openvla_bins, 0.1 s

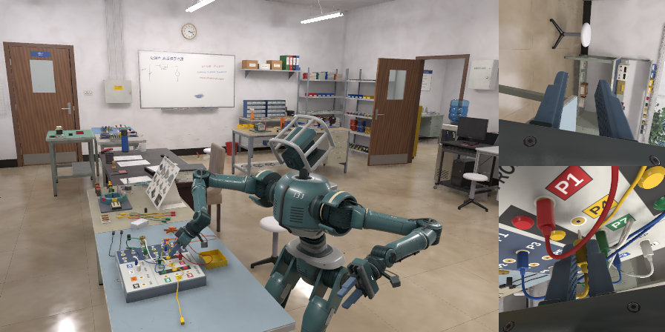R -338 378 1633, -65 73 22, -7 23 -97, 12. L 273 382 1067, -72 47 -51, -41 -88 -24, 30. Base. Camera 846, 2 -97 -23

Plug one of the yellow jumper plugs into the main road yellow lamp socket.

127 130 129 128 128 128 0 128 128 128 128 128 128 69 128 128 128
